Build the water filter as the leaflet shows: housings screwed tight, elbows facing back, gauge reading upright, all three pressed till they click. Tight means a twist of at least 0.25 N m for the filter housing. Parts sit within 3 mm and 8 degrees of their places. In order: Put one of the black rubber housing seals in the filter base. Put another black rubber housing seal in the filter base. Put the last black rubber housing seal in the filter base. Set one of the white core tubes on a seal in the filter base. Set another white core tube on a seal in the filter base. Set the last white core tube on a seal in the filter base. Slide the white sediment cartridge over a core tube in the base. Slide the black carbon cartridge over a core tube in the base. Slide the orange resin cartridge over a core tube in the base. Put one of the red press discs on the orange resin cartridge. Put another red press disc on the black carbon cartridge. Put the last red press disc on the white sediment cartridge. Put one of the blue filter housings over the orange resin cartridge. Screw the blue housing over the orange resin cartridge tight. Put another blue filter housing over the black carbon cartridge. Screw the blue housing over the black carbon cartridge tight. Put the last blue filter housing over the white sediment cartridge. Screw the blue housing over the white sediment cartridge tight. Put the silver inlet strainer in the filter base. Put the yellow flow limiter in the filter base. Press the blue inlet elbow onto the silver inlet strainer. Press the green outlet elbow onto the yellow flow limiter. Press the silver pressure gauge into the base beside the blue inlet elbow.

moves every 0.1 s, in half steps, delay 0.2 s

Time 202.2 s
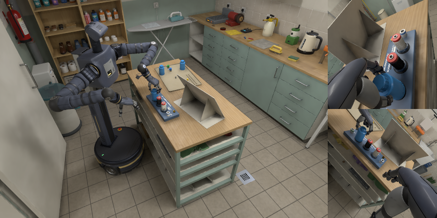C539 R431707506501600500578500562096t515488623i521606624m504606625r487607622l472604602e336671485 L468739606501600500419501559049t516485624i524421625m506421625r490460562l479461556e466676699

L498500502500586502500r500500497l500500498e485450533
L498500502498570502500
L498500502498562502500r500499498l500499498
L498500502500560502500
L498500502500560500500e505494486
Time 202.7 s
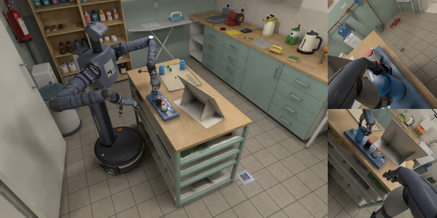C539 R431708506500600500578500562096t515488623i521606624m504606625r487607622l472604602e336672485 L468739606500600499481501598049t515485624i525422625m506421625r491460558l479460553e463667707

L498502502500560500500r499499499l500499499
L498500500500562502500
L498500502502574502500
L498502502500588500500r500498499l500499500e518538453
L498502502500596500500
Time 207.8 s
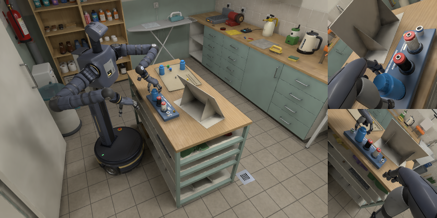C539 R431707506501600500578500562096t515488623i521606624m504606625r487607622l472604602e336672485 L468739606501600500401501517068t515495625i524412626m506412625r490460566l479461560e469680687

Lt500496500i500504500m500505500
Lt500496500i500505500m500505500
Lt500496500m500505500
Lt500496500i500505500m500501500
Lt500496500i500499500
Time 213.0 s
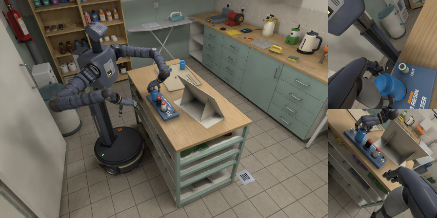C539 R431708506500600500578500562096t515488623i521606624m504606625r487607622l472604602e336672485 L468740606498600500598502480052t521489624i523421625m504423626r490457556l478458551e470682671

Lt499506500i500493500m501493500r500501502l500501501
Lt496508500i500492500m502491500r500501504l500501504
Lt495505500i500496500l500501503
L500488502t496501500r500501506l501501505
L500464504m501499500l500500503
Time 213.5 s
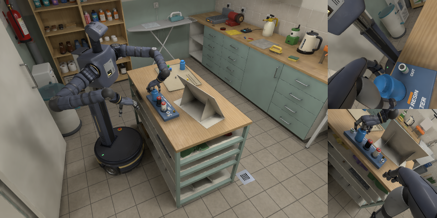C539 R431708506500600500578500562096t515488623i521606624m504606625r487607622l472604602e336671485 L468739606499600500598501480069t518496625i523412625m505413626r490459559l478459554e470681671

L503448520500492500500t499498500r500501505l500500503
L506452550500476500500t499499500r500500502
L510468580500462500500r500500502l500500501e493480604
L511488602500454500500l501500501e480486629
L511500612500450500500e466500636
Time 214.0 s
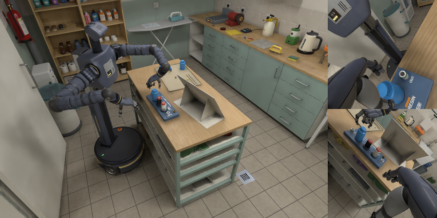C539 R430708506501600500578500562096t515488623i521606624m504606625r487607622l472604602e336672485 L469729616499600500600501496068t515495624i523412625m506412626r490460565l478460558e470676684

L511504612500448502500e454504632
L511506612500448502500l500501501e444500625
L511506612502448500500e435498615
L513506612502448500500e425498610
L513506612500448500500e420494598
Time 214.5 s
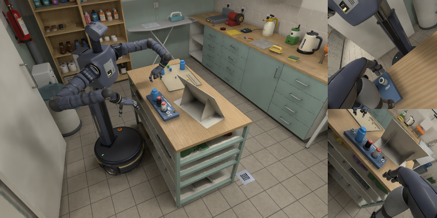C539 R431708506500600500578500562096t515488623i521606624m504606625r487607622l472604602e336672485 L473730646499600500590501543068t515495624i523412625m506412626r490460566l478461559e456676719

L511504612500448500500
L511502610500448500500
L511506610502448500500
L513506612502450500500
L513506612500450500500
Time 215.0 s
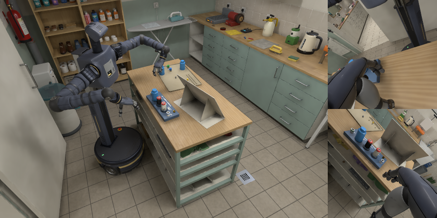C539 R430707506501600500578500562096t515488623i521606624m504606625r487607622l472604602e336672485 L476731676499600500559501581068t515495624i523412625m506412626r490460566l478461559e433675742

L513504612500448500500
L511504610502448500500
L511504610502448500500
L513506610500450500500
L513506608500450500500
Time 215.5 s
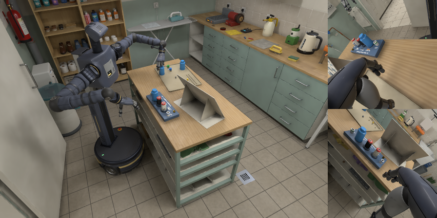C539 R430707506500600500578500562096t515488623i521606624m504606625r487607622l472604602e336672485 L479733706499600500514500599068t515495624i523412625m506412626r490460566l478461559e413674752

L510504596502456500500
L507504574502466500500
L504502546502478498500
L503500520
L500500504500498500500
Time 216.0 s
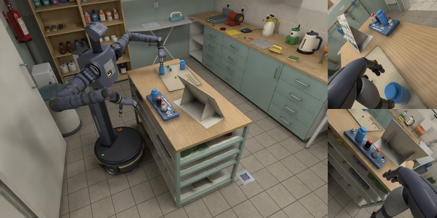C539 R430707506500600500578500562096t515488623i521606624m504606625r487607622l472604602e336672485 L482734729500600500479500598068t515495624i523412625m506412626r490460566l478461559e403672754

hold
hold
L500520500t500495500i501505500m500505500
L500538500
L500542500i500505500m500505500
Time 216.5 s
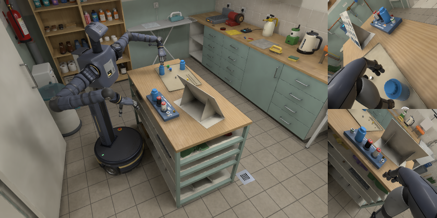C539 R430707506501600500578500562096t515488623i521606624m504606625r487607622l472604602e336672485 L482735729500600500478500597066t515494625i523413625m506413626r490460566l478461559e404672754

L500534500t500496500i500503500m500504500
L500518498t500493500i500503500m500504499r500500499
Lt500498500i500501500m500501500r500500499
L500500500t500495500i500504500m500503500
Lt500501500i499500500m500499500r500500501
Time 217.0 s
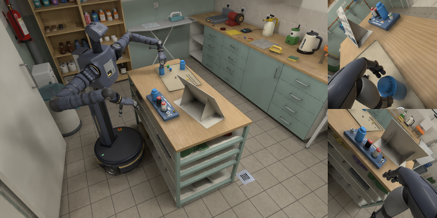C539 R431708506500600500578500562096t515488623i521606624m504606625r487607622l472604602e336672485 L482743729500600500478500598052t515486625i524419625m506420625r490460565l478461559e405673754

Lt500497500i500504500m500504500
L500502502t500496500i500505500m500505500
L500504502
Lt500496500i500505500m500505500
Lt499496500i500505500m500505500
Lt499496500i500505500m500505500
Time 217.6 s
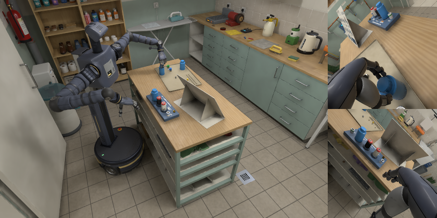C539 R431708506500600500578500562096t515488623i521606624m504606625r487607622l472604602e336672485 L482743729500600500478500598041t516481625i524426626m506425625r490460566l478461559e405673754

Lt500495500i500506500m500505500
Lt500500499i500506500m501500500
Lt501490498i499505499m500504499r500500499
Lt502478495i499509497m500509497r500500497l501500497
L500496502t503469491i498513496m499513495
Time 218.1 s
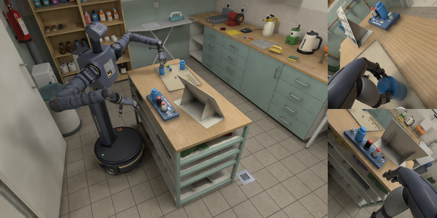C539 R430708506501600500578500562096t515488623i521606624m504606625r487607622l472604602e336672485 L482743729500600500478500598034t515480624i524431626m507430625r490460566l478461559e405673754

L500476502t503471491i498515495r500500497
L500450496t503471491i498515496m499515495r500500497l501499498
L499432474500494500500r500500497l501499498e480502505
L498426448500488500500t502472491r500500497l500500498e478504507
L496442422500482500500r500500497l500500498
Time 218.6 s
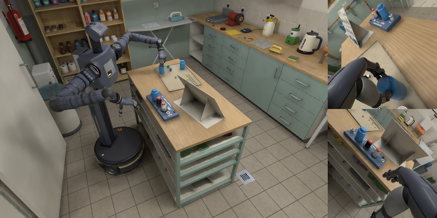C539 R431708506500600500578500562096t515488623i521606624m504606625r487607622l472604602e336672485 L482736729500600500477500597030t515476624i524432625m506431625r490460562l479460556e403672755

L498464402500476500500
L497476394500474500500r500499497l500499498
L497476392500474500500
L497476392498474500500
L497476394498474500500r499499499l500499499
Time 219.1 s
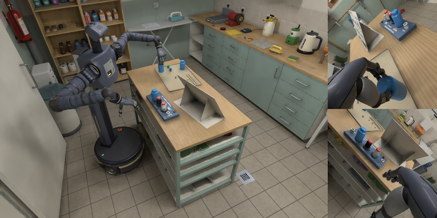C539 R431708506500600500578500562096t515488623i521606624m504606625r487607622l472604602e336672485 L481724705500600501459499591030t515477624i524432625m506431625r490459558l479460552e401672755

L497476394498474500500
L497476394500474500500
L497476392500474500500r500498499
L497478392498474500500
L497476394498474500500
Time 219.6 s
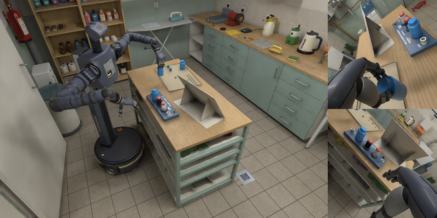C539 R430707506500600500578500562096t515488623i521606624m504606625r487607622l472604602e336672485 L480718676500600501438499579030t515476624i524432625m506431625r490458556l478458551e413673752

Re498500500 L497476394498472500500e598500454
L495476392500472500500
L495476392500474500500
L497476392498474500500
L497476394498474500500
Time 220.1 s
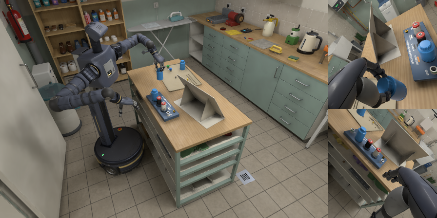C539 R430707506500600500578500562096t515488623i521606624m504606625r487607622l472604602e336672485 L479711647500600500421500561030t515476624i524432625m506431625r490457556l478458551e440673737

L497476394500474500500
L497476394500474500500e580474376
L495476394500474500500e566468371
L495476394500474500500e552468368
L495476392500474498500
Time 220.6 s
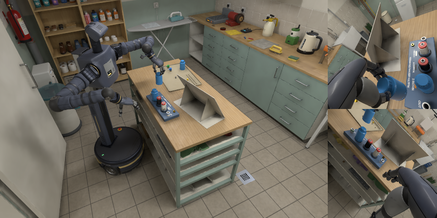C539 R431708506500600500578500562096t515488623i521606624m504606625r487607622l472604602e336672485 L479705619500600500409500541030t515476624i524432625m505431625r490457556l478458551e463668706

L495482396500474498500
L496506406500478500500
L498532422500482500500
L500546454500488500500
L499546484
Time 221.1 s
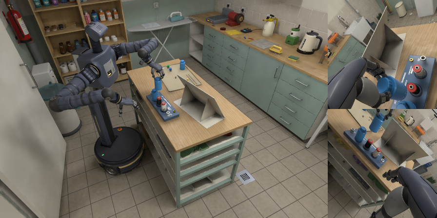C539 R430708506500600500578500562096t515488623i521606624m504606625r487607622l472604602e336672485 L478703591500600500402500519030t515476624i524432625m505431625r490457556l478458551e470665673

L500528500
L498510502
hold
hold
L500520498500500498500
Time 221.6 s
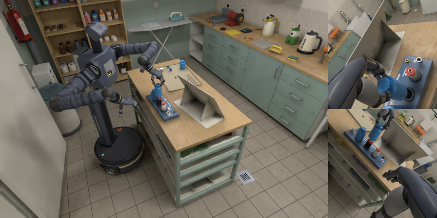C539 R431707506500600500578500562096t515488623i521606624m504606625r487607622l472604602e336672485 L478711587500600500401500515030t515476624i524432625m505431625r490457556l478458551e470668670

L500542498e500512494
L500554500500500498500
L500556500
L500558500
L500556500
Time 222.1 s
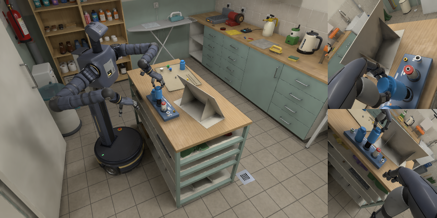C539 R431708506500600500578500562096t515488623i521606624m504606625r487607622l472604602e336672485 L478720587501600500401501515030t515476624i524432625m505431625r490457556l478458551e470673670

L500544500
L500532500
L500522500
L498518502
L500510502
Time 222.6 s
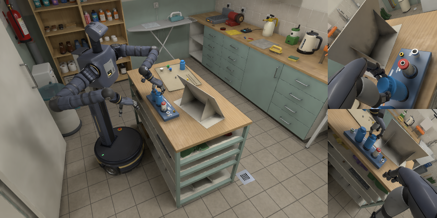C539 R431708506500600500578500562096t515488623i521606624m504606625r487607622l472604602e336672485 L478732587501600500401501515030t515476624i524432625m505431625r490457556l478458551e470679670

Li497515495m501514494
hold
hold
L500502500500524500500e501490520
L500502500500554500500
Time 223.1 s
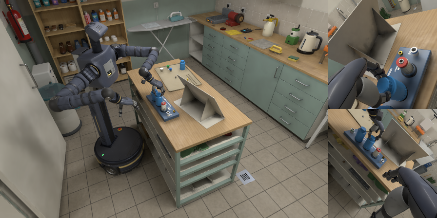C539 R430708506501600500578500562096t515488623i521606624m504606625r487607622l472604602e336672485 L478734587501600500401501515030t515477624i523432625m507431625r490457556l478458551e470680670

L498502500500578500500
L498502502500594500500
L498502502500600500500e493484568
Re500500500 L496502500500598500500e492470552
Re500494500 L496502502498588500500e495452528
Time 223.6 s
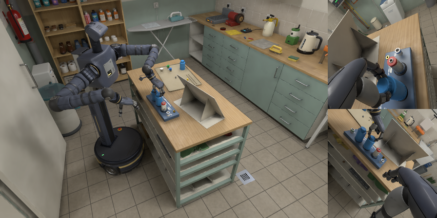C539 R431708506500600500578500562096t515488623i521606624m504606625r487607622l472604602e336672485 L477734587501600500428500570030t515477624i523432625m507431625r490457556l478458551e469677686

L498502502498576502500e497450512
L498502502498568500500
L498502500498568500500
L498502500498570502500
L498502500500572502500
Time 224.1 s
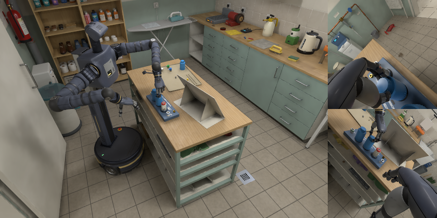C539 R430708506501600500578500562096t515488623i521606624m504606625r487607622l472604602e336672485 L477734587501600499494501600030t514477624i523433625m507431625r490457556l478458551e469671689

L498502502500584500500
L498502502500596500500
L498502502500602502500e504524414
L498502502500604502500
L498502500500604500500e495500390
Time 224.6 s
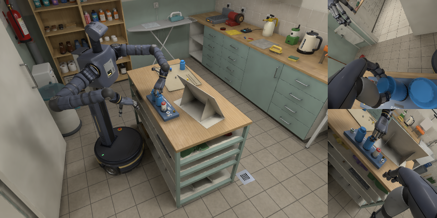C539 R430708506501600500578500562096t515488623i521606624m504606625r487607622l472604602e336672485 L477734587500600499566501576030t514477624i523433625m507431625r490457556l478458551e470681675

L498502500502602500500
L498502500502602500500
L498502500502600500500t502471490i499514496m499513495e475486397
L498502502502588500500
L498502502502568500500
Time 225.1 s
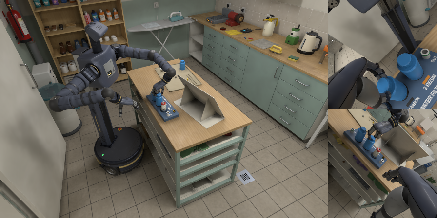C539 R431708506500600500578500562096t515488623i521606624m504606625r487607622l472604602e336672485 L477734588499600498600501491030t515477624i523433625m507431625r490457556l478458551e466680648

L498502500502538500500
hold
hold
hold
L496500502t501477494i498510498m500510497
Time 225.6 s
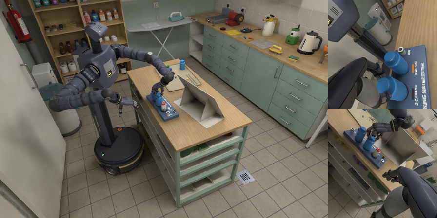C539 R431708506500600500578500562096t515488623i521606624m504606625r487607622l472604602e336672485 L478734588498600499588501452030t515477624i524433625m507431624r490457556l478458551e463679641

Lt500492498i499503499m500503499
L498500500502502500500t500501500i500499500m500499500
Lt500502500i500498500m500498500
Lt500502500i500497500m500497500
L498500500502494500500t500503500i500496500m500496500
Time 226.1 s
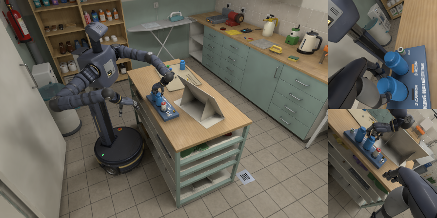C539 R431708506500600500578500562096t515488623i521606624m504606625r487607622l472604602e336672485 L477734588498600500587501452034t516480624i524432625m507430625r490457556l478458551e463679640

L500498500500474500500t499511499i500488500m500488500r500502504l500501501
L502498500500448500500t499517499i500483500m500484500r500501503l501502505
L502498500500422500500t500512500r500502507l500501504e521504565
L502498502500404500500t500504500r500500504l500501503
L502496502500398500500r500500504l500500502
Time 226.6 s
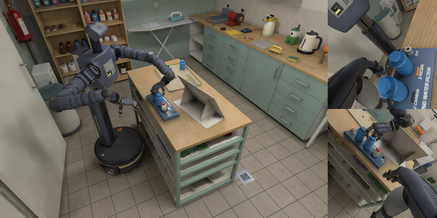C539 R430708506500600500578500562096t515488623i521606624m504606625r487607622l472604602e336672485 L477734587499600500599501485066t515495624i524414625m507414625r490459560l478460555e466680648

L500500502498396500500t500499500r500500502e519508611
L498502500498396500500r500500502l501500502
L498502502498394500500
L500502500498394500500r500501501l500500502e497484600
L500502500498398500500r500501501e496452578
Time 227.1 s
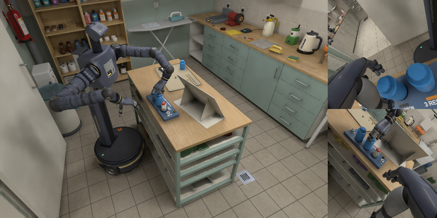C539 R431708506501600500578500562096t515488623i521606624m504606625r487607622l472604602e336672485 L478734587500600500568500573068t515495624i524413625m507412625r490459565l479460558e470681676

L498502500498412500500r500501501
L498502500498426498500l501501501
L498502500500434498500
L498504500500436500500e498472504
L498504500500436500500e500508504
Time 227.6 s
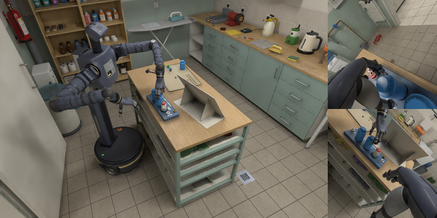C539 R430707506500600500578500562096t515488623i521606624m504606625r487607622l472604602e336672485 L478735587501600500496500600068t515495624i524412625m507412625r490460566l479461560e469668689

L500504500498436500500e502546504
Re500504500 L502504500500426500500e502552490
L502504500500414500500
L500506498500406498500
L500508498500400498500e506520422
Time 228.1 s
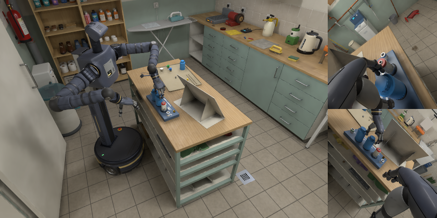C539 R431707506500600500578500562096t515488623i521606624m504606625r487607622l472604602e336672485 L477736588500600500435500576068t515495624i524412625m507412625r490460566l479461560e469676686

L500508498500404498500e504516416
L500510498502418500500e500514422
L500508500502442500500
L500502502502472500500
hold
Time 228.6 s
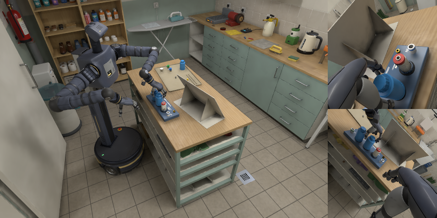C539 R431708506500600500578500562096t515488623i521606624m504606625r487607622l472604602e336672485 L478738587501600500400501509068t515495624i524412625m507412625r490460566l479461560e470681669

hold
hold
L500502498t500493500i500506500m499505500
L500504498
Li500506500m500505500
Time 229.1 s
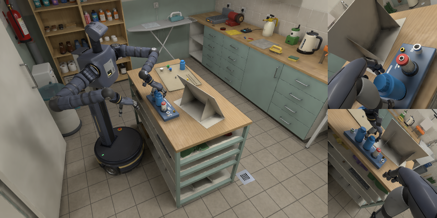C539 R431708506500600500578500562096t515488623i521606624m504606625r487607622l472604602e336672485 L478738587501600500400501506065t515493624i524414625m507413625r490460566l479461560e470681667

Lt500495500i500505500m500505500
Lt500495500i500505500
Lt500501500i500500501m500504500
Lt500495500i500503500m500502500
Lt501480498i499510499m500508499r500499498l500499498
Lt502466493i498517497m500514497r500500497l500500497
L500500500500504500500t503463490i498519496m500517495r500500497l501500497
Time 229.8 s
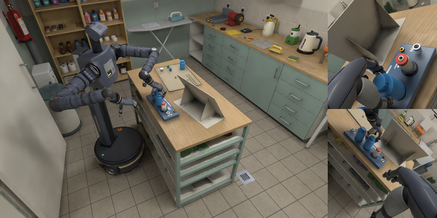C539 R431708506500600500578500562096t515488623i521606624m504606625r487607622l472604602e336672485 L478739587501600500400501506052t515488624i524420626m506420625r490460566l479461560e470681667

L500500500500526500500t504462489i498521496m499519495r500500497l501500497
L500500500500552500500r500500497
L500500502500578500500r500500497l500500498e501482572
L500500502500596500500r500500497l500500498
L500500500500600500500
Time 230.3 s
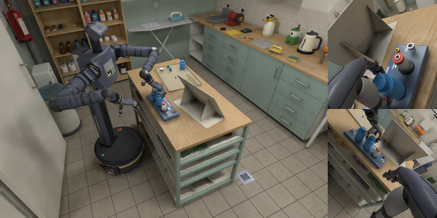C539 R431708506501600500578500562096t515488623i521606624m504606625r487607622l472604602e336672485 L477739587501600501406501533049t515485624i523421625m505421625r490460561l479461555e470679676

Re500498500 L498502500498598502500t502463489r500499497l500499498e493470556
L498502500498588502500
L498502500498574500500
L498502500500566500500m501518495r499499499l500499499
L500500500500564500500
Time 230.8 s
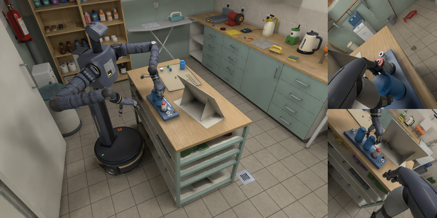C539 R431707506501600500578500562096t515488623i521606624m504606625r487607622l472604602e336672485 L478739587501600500464501593049t515485624i523421625m505421625r490459557l479460552e469673689

L500502500500564500500e502516492
L498502500500566500500r500498499l500499499e503522482
L498500500500574500500
L498502500500584502500
L498502500500594502500e503534434
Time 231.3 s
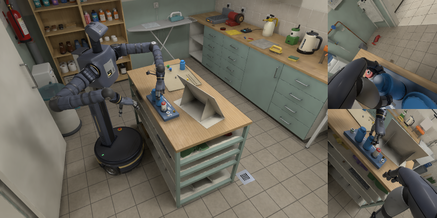C539 R430708506500600500578500562096t515488623i521606624m504606625r487607622l472604602e336672485 L478739587501600499523500597049t515485624i524421625m506421625r490458556l478458551e469678685

L498502500500600500500
L498502500500604500500e497510396
L498502500500606500500
L498502500500606500500
L498502500502606498500e475488389
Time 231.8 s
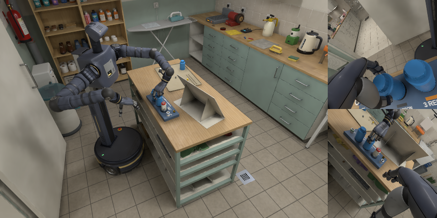C539 R431707506500600500578500562096t515488623i521606624m504606625r487607622l472604602e336671485 L478739587499600499591502542049t515485624i524421625m506421625r490457556l478458551e469683662

L498502502502598498500
L498502502502582500500
L498500502502560500500
L500500502502530498500
hold
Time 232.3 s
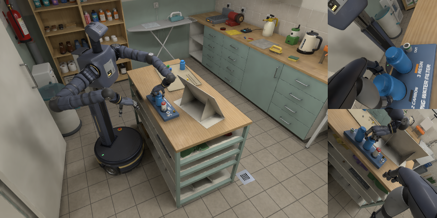C539 R431708506500600500578500562096t515488623i521606624m504606625r487607622l472604602e336672485 L477739587497600499591502459049t515486624i524422625m506422625r490457556l478458551e463682640

L500500502502502498500
hold
hold
Lt501476495i499512498m500510497
L500498502t500496500i500502500m500502500
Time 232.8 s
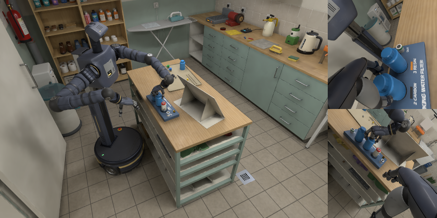C539 R431708506500600500578500562096t515488623i521606624m504606625r487607622l472604602e336672485 L478739587498600500588502452049t516486624i524422625m506422625r490457556l478458551e462681639

Lt500501500i500499500m500499500
Lt500502500i500497500m500498500
Lt500502500i500496500m500497500
L500498502500496500500t500506500i500494500m500494500r500501501l500501501
L500496500500474500500t500508500i500493500m500491500r500501502e507494518
L500494500500448500500t500505500m500494500r500502506l501502505
L500490502500422500500t500501500r500501504l501501504
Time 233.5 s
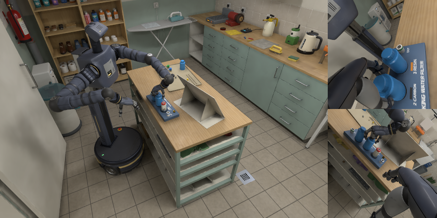C539 R430708506501600500578500562096t515488623i521606624m504606625r487607622l472604602e336672485 L477739587498600500591502459065t515494625i524414626m506415625r490458557l478459551e463681640

L500488502500404500500r500501507l501501506e528504597
L502488502500398500500t500499500e525500609
L500492502498396500500t500499500r500501503l500501503e519502615
L498496502498396500500r500500502e511500616
L498498502498396500500r500500501l500500501
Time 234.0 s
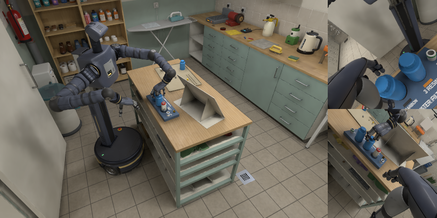C539 R431707506501600500578500562096t515488623i521606624m504606625r487607622l472604602e336672485 L478736587499600500591501542068t515495625i524412626m506412625r490460565l479461559e469681664

L500498500498394500500e498478596
L500498500498398500500e496454578
L498498500498412498500
L498498500498428498500e495440526
L500498498498436500500
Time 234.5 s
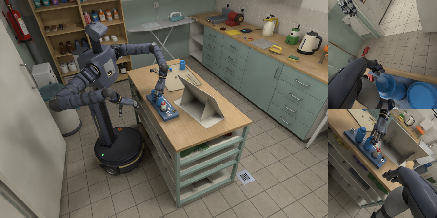C539 R431708506500600500578500562096t515488623i521606624m504606625r487607622l472604602e336672485 L478736587500600500521500598068t515495625i524412626m506412625r490460566l478461559e469673687

L500500500500438500500
L498502500500440500500e498484502
L498500500500440500500e502532504
Re502498500 L500502500500434500500e504564502
Re500500500 L502504500500418500500e505566482
